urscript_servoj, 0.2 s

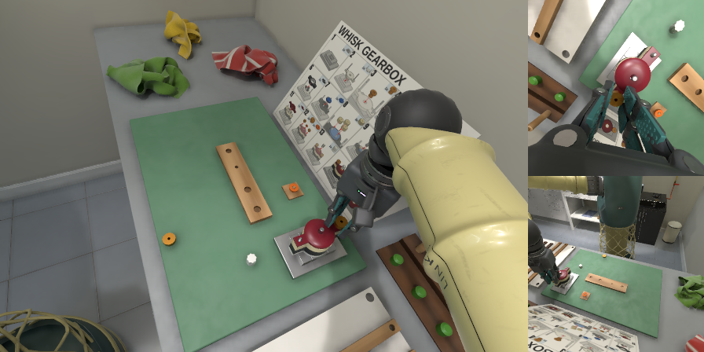R joints 110 51 65 93 102 80 -143, 803 -343 938, 0 1 -100, -1 100 1, 20. Torso joints 586. Base. Camera 498 -362 1361, 49 35 -80, 70 -71 12
servoj([1.9236, 0.8932, 1.1331, 1.6177, 1.7876, 1.4028, -2.4982])
rq_move(210)
set_torso([0.586])
set_base([0.000, 0.000, 0.0000])

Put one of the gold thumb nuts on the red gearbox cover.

servoj([1.9413, 0.8882, 1.1059, 1.6201, 1.7986, 1.3877, -2.1327])
rq_move(222)
set_base([0.000, 0.000, -0.0002])
